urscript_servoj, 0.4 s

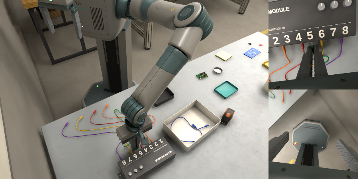R joints 142 15 -103 120 -43 71 -90, 362 7 331, 0 0 -100, 0 -100 0, 128. L joints -62 135 33 91 -68 55 -101, 630 417 30, 0 0 -100, 76 -65 0, 5. Torso joints 635. Camera 973 539 793, -63 -22 -74, -32 95 -1
servoj([2.4777, 0.2643, -1.8008, 2.0902, -0.7550, 1.2398, -1.5669]) # right
rq_move(0) # right
servoj([-1.0892, 2.3562, 0.5808, 1.5935, -1.1818, 0.9584, -1.7616]) # left
rq_move(244) # left
set_torso([0.635])

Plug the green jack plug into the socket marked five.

rq_move(254) # left
